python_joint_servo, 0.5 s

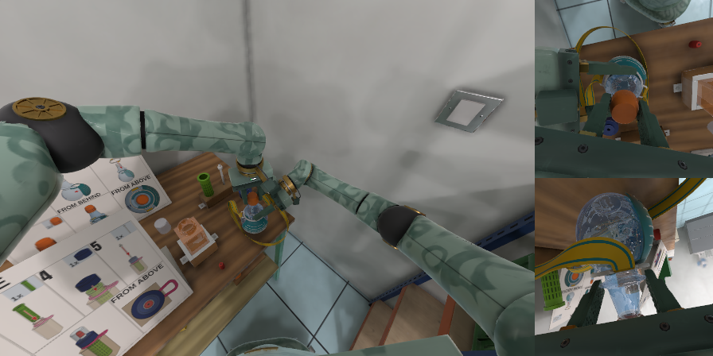R joints 56 19 -61 59 -87 87 62, 489 -3 905, -29 86 -41, -95 -33 -1, 57. L joints 105 4 -115 78 127 -82 107, 491 -5 960, 0 1 -100, -23 97 1, 36. Torso joints 353. Base. Camera 142 -10 1392, 70 -8 -71, -12 -99 0
right.servo_j([0.982, 0.331, -1.058, 1.037, -1.524, 1.525, 1.088])
right.gripper.move(0.057)
left.servo_j([1.828, 0.071, -2.002, 1.370, 2.221, -1.430, 1.866])
left.gripper.move(0.036)
torso.move(0.353)
base.move(0.000, 0.000, 0.000)

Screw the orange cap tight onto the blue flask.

right.servo_j([0.984, 0.329, -1.059, 1.031, -1.525, 1.525, 1.087])
right.gripper.move(0.048)
left.servo_j([1.706, 0.114, -1.824, 1.367, 2.132, -1.597, 0.917])
left.gripper.move(0.026)
